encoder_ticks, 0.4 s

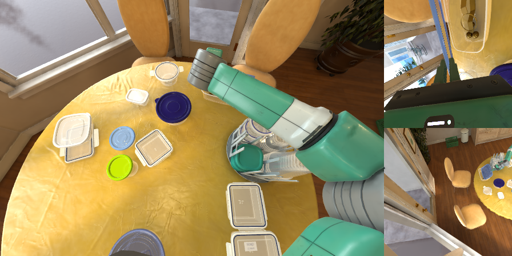R joints 47 97 -98 104 46 -62 -13, 656 11 240, 75 -6 -65, -65 5 -76, 8. Torso joints 78. Base. Camera 255 11 616, 35 7 -93, 20 -98 0
2588,3154,930,3235,2576,1348,1903,8,78,0,0,2048

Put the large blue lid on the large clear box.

2597,3152,924,3138,2608,1422,1826,7,77,0,0,2048
